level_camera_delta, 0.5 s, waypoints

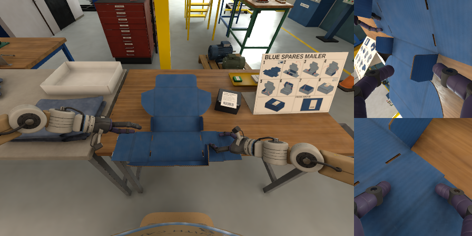R 182 551 349, -56 60 57, 72 0 70, 59, tips 0 -38 146, 0 38 146. L -173 464 344, 80 54 26, -60 75 27, 52, tips 0 35 146, 0 -33 146. Base. Head 0 49. Camera 566, 0 75 66, 100 0 0

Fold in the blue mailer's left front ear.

R500510498499498498505t500498501i500504501 L425532435471477490501t500500500i500500500 B500500500
